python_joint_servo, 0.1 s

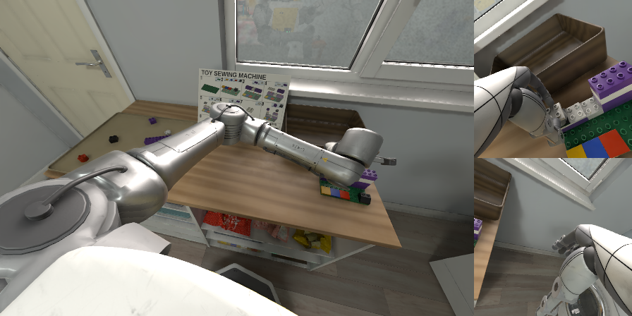R joints 36 125 -37 118 -84 48 -140, 463 -470 248, 0 0 -100, 97 -26 0, 104, tips 9 -10 133, 25 112 135, 7 113 135, -11 113 131. L joints 77 16 -78 102 40 -95 111, 602 -142 66, 1 -10 -99, -98 -17 1, 14, tips 16 -30 122, 18 -71 124, 7 -49 68, -11 -46 60. Torso joints 636. Base. Head 24 48. Camera 126 29 533, 61 27 -74, 41 -91 0
right.servo_j([0.623, 2.180, -0.646, 2.056, -1.465, 0.832, -2.447])
right.gripper.move(0.104)
right.move_thumb(0.009, -0.010, 0.133)
right.move_index(0.025, 0.112, 0.135)
right.move_middle(0.007, 0.113, 0.135)
right.move_ring(-0.011, 0.113, 0.131)
left.servo_j([1.345, 0.275, -1.359, 1.777, 0.704, -1.665, 1.942])
left.gripper.move(0.014)
left.move_thumb(0.016, -0.030, 0.122)
left.move_index(0.018, -0.071, 0.124)
left.move_middle(0.007, -0.049, 0.068)
left.move_ring(-0.011, -0.046, 0.060)
torso.move(0.636)
base.move(0.000, 0.000, 0.000)
head.move(0.418, 0.837)

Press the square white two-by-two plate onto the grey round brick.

right.servo_j([0.622, 2.178, -0.645, 2.055, -1.465, 0.833, -2.448])
left.servo_j([1.343, 0.274, -1.362, 1.774, 0.704, -1.663, 1.942])
left.gripper.move(0.015)
left.move_thumb(0.016, -0.030, 0.123)
left.move_index(0.018, -0.072, 0.123)
left.move_middle(0.007, -0.048, 0.068)
left.move_ring(-0.011, -0.046, 0.061)
